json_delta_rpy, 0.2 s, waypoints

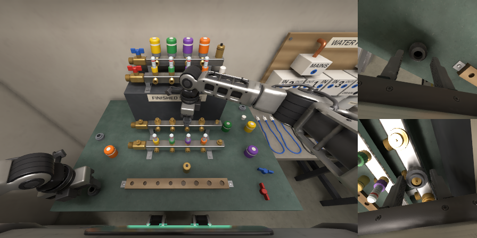R 464 -39 914, 0 0 -100, 99 -17 0, 47. L 200 324 845, 0 0 -100, 34 -94 0, 52. Base. Head 0 50. Camera 117 0 1331, 64 0 -77, 0 -100 0

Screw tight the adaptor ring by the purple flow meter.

{"right": {"rotation": {"roll": 0.0, "pitch": 0.0, "yaw": 29.0}}, "left": {"position": {"x": -0.1, "y": 0.0, "z": -0.1}}, "base": {"forward": -0.1, "left": 0.0, "turn_left": 0.0}, "head": {"pan": 0.0, "tilt": -0.1}}
